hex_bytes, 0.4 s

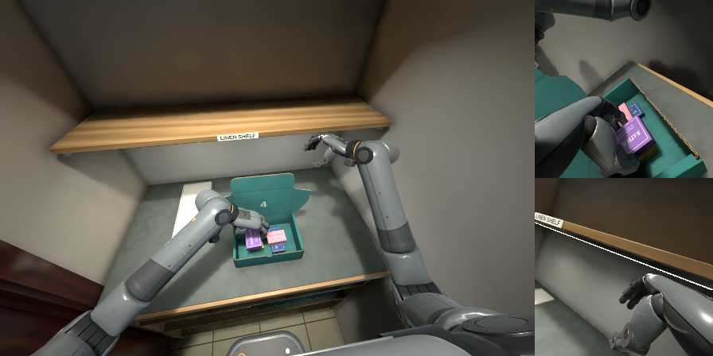R 165 398 521, -49 83 28, -34 -47 81, 52, tips 17 13 123, 27 81 125, 6 81 125, -16 81 121. L -52 600 312, 3 100 0, -99 3 -17, 50, tips 17 -13 124, 27 -79 125, 6 -79 124, -15 -79 121. Base. Camera 1524, 0 70 71, 100 0 0

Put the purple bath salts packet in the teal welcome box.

8008008008008008007508008008008008008008008008008008008007E8809964800800800A16800800800800800800800800800800800800800800800
